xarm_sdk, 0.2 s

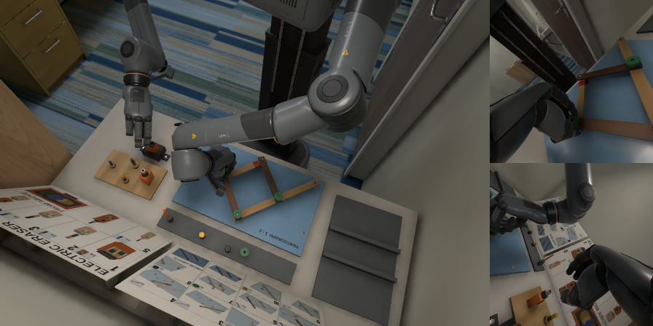R 534 -112 990, 46 11 -88, 58 72 39, 30, tips 17 23 123, 26 70 124, 6 70 124, -13 40 67. L 446 94 881, 0 0 -100, 100 3 0, 17, tips 16 -28 124, 25 -62 125, 6 -62 125, -14 -43 56. Base. Camera 749 363 1696, -40 -26 -88, -58 81 3
right.set_servo_cartesian([533.6, -112.3, 990.3, 155.9, 15.7, 134.2])
right.set_gripper_position(267)
right.move_thumb(17.0, 23.4, 123.2)
right.move_index(25.6, 69.9, 124.4)
right.move_middle(5.6, 70.3, 124.1)
right.move_ring(-13.1, 40.1, 67.1)
left.set_servo_cartesian([445.9, 93.5, 881.3, -179.9, 0.2, 91.5])
left.set_gripper_position(151)
left.move_thumb(16.4, -28.2, 124.5)
left.move_index(24.9, -62.0, 124.9)
left.move_middle(5.6, -61.6, 125.2)
left.move_ring(-13.6, -43.2, 55.9)
base.move(0.0, 0.0, 0.0)

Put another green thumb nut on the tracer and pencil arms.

right.set_servo_cartesian([533.9, -111.7, 990.1, 156.0, 15.6, 134.2])
right.set_gripper_position(270)
right.move_thumb(17.1, 22.9, 123.3)
right.move_index(25.6, 70.2, 124.4)
right.move_middle(5.6, 70.5, 124.2)
right.move_ring(-13.1, 40.4, 66.6)
left.set_servo_cartesian([447.0, 93.9, 883.1, -179.9, 0.2, 100.5])
left.set_gripper_position(171)
left.move_thumb(16.4, -27.2, 124.4)
left.move_index(24.8, -64.0, 124.8)
left.move_middle(5.6, -63.6, 125.2)
left.move_ring(-13.5, -43.2, 55.9)
